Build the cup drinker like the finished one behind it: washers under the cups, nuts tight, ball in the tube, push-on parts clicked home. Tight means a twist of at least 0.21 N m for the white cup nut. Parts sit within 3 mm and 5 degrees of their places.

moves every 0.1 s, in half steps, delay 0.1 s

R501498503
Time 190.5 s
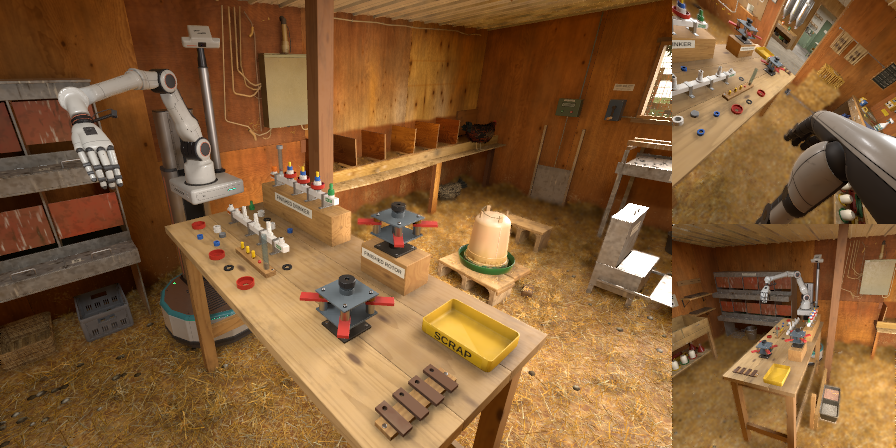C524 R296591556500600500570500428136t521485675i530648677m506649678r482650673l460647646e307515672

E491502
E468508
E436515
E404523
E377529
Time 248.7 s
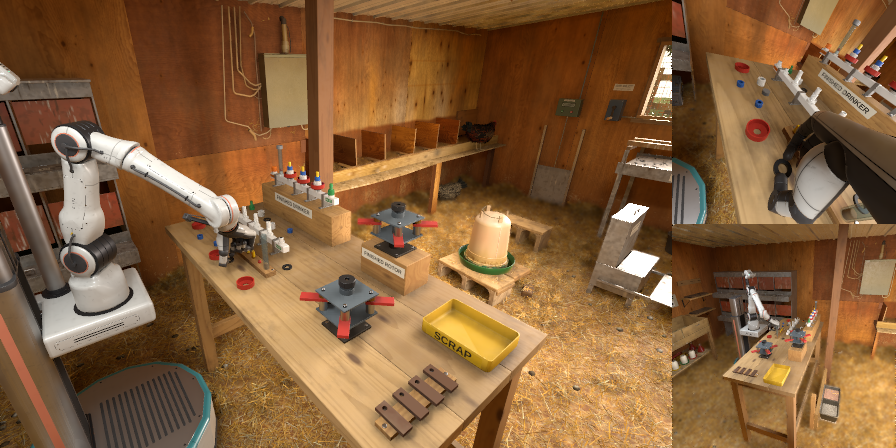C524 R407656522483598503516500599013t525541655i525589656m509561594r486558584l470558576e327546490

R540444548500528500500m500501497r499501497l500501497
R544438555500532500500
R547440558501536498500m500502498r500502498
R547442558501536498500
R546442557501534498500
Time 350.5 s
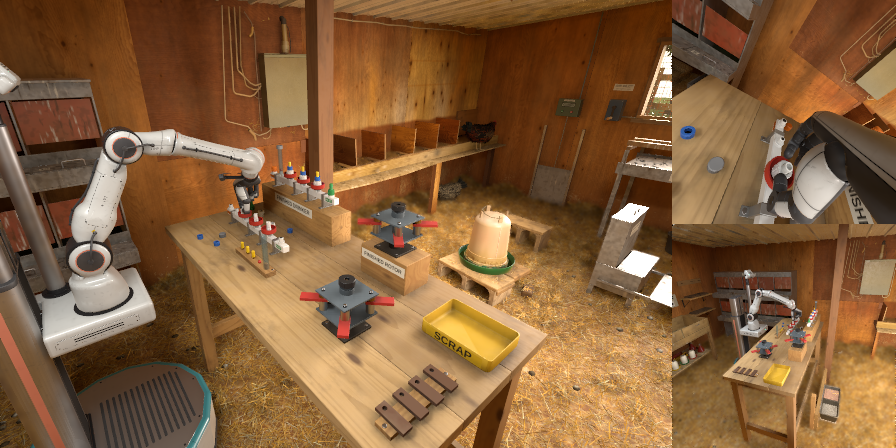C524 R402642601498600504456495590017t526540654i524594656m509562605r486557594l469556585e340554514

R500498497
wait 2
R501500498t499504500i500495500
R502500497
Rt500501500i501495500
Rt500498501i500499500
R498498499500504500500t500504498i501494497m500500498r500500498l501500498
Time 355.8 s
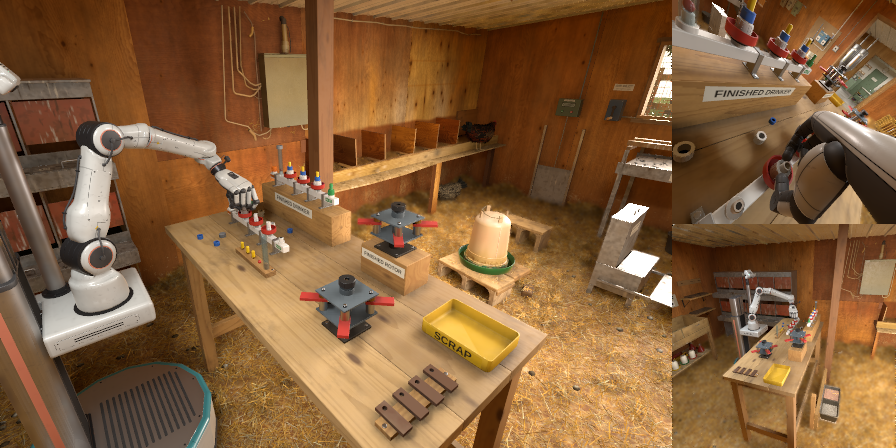C524 R403642600505600499592495462011t522541655i526585655m509564589r485561579l469559572e322550520

R502502497499534502500t507534481i504475486
R501502496499532502500t508537480i505473485l501500500
R501502496499532502500
R501502496499532504500t509537479
R501504496499522504500
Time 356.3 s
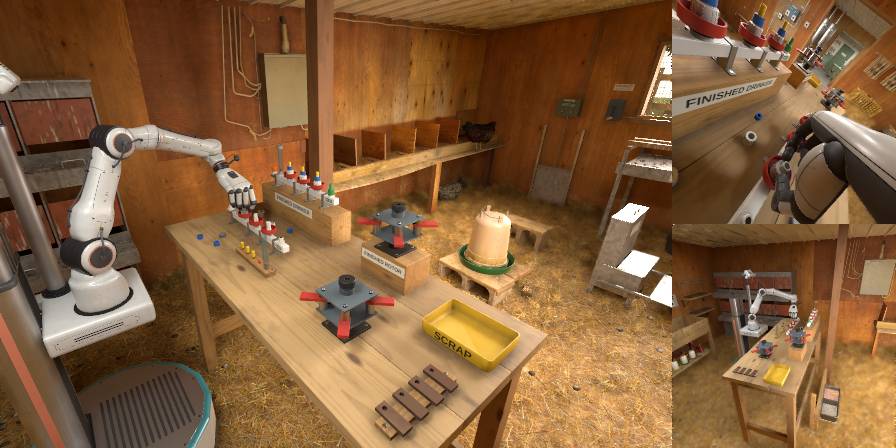C524 R403642600505600498578495437011t520542656i527584656m509564589r485561579l469560572e325554527

hold
hold
R501504496499516502500t512537478
R501504496499530502500
R501504496500534503500
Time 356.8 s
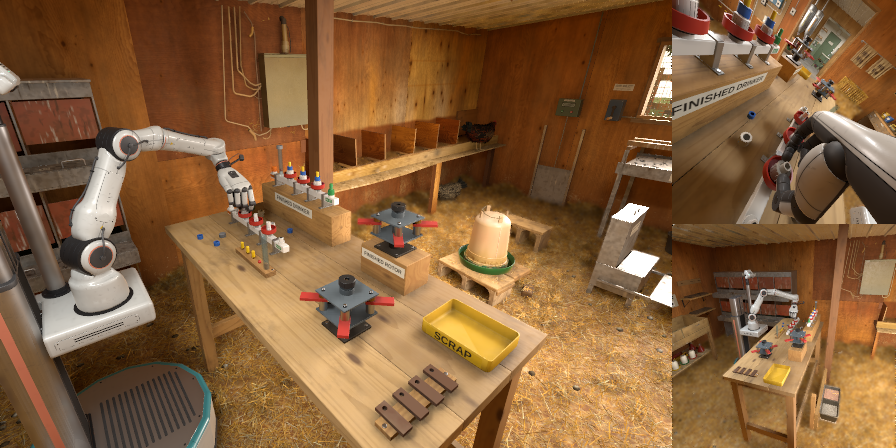C524 R403642600504600497571495430011t520542656i526584656m509564589r485561579l469560572e328556531

R501504496500534503500
R499504494500536503500
R499504494500534503500
R501504496499522502500
hold
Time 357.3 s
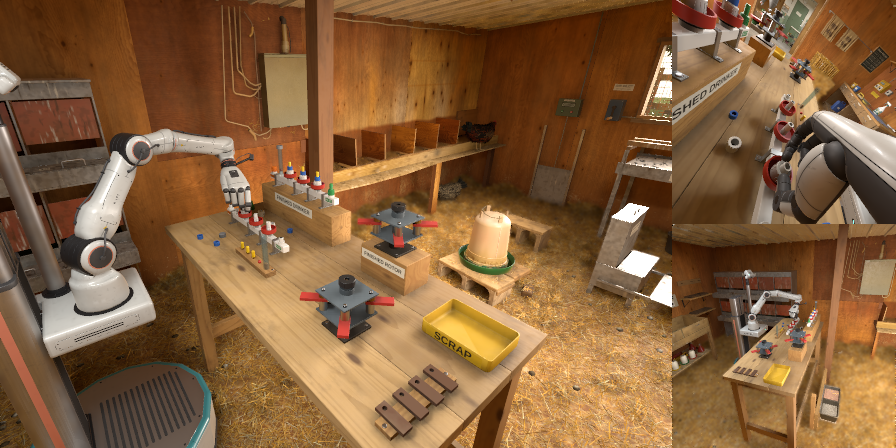C524 R403642600503600496546495411010t519543656i527585656m509564589r485561579l469560572e332562539

R500504493500504503500
Rt514536478
hold
Rt511529485i503479489
Rt504510496i501492497
R501504496t500499500i499500500l500500501
Rt500499500i500502500l500500501
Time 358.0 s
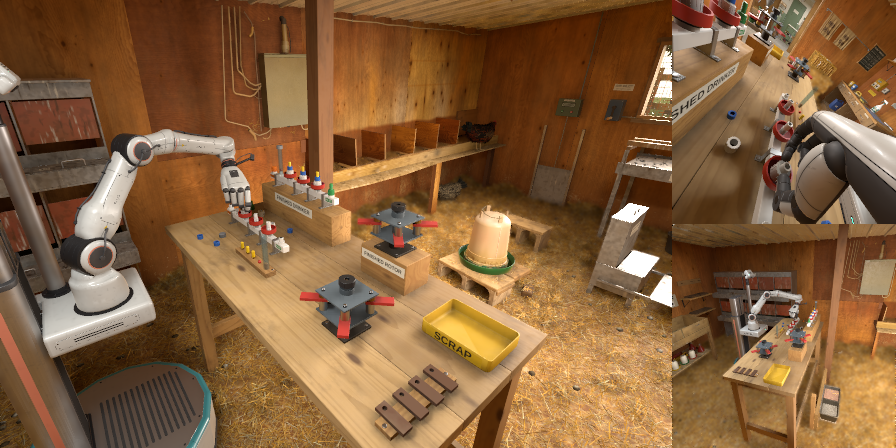C524 R402642600503600496546495411010t519543656i527585656m509564589r485561579l469560572e333563539

Rt501498500i500503500l501500500
Rt501498500i500503500l501500500
Rt502496500i499506500m500499502r500499502l501499501
Rt504497499i498506500m500499508r500500505l500499502
Rt505499499m500497510r500497508l501498504
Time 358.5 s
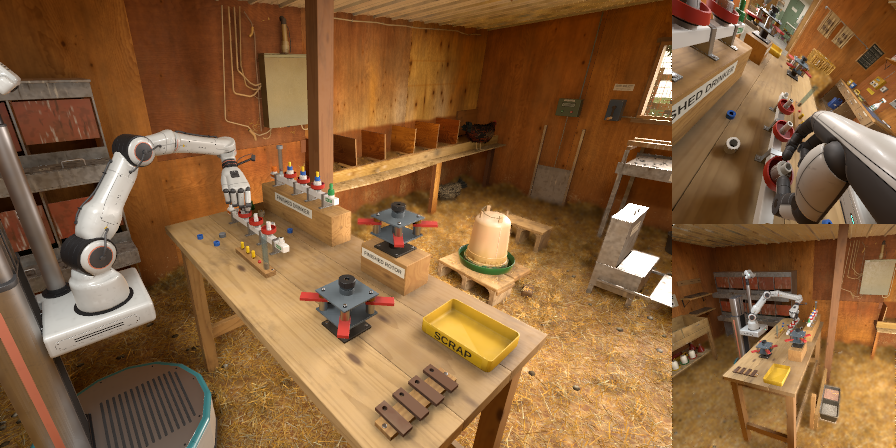C524 R403643600502600496544495410017t519538655i526589656m509564590r485561580l468559573e333563540

Rt504501499m500499510r500499504l501497508
Rt502503500m499500507r501496506l501499505
Rm499501505r501497505l500500504
Rm500500503l501500502
Rt501502500r500500503l501500502
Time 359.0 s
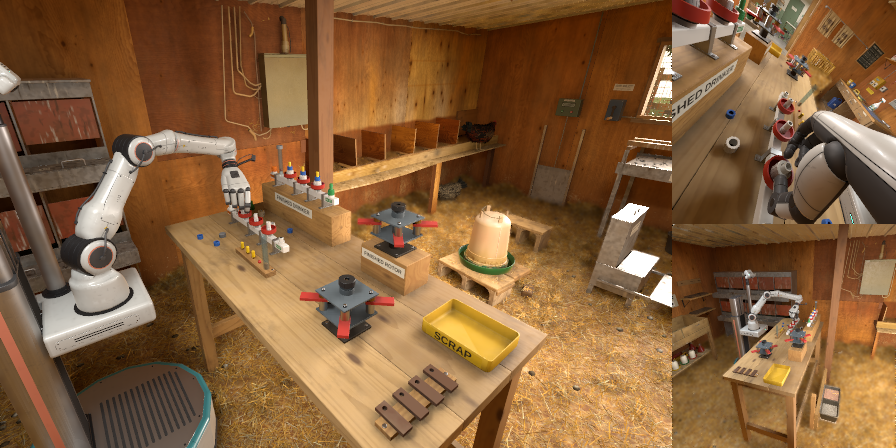C524 R403643600502600496544496410018t524538655i525593656m509562604r486556590l469557581e333563540

Rl501500502
Rt501502500r499501502
Rl500499502
R501486496t500503499
R501466496
R502456501500498500500t499496500i499506500
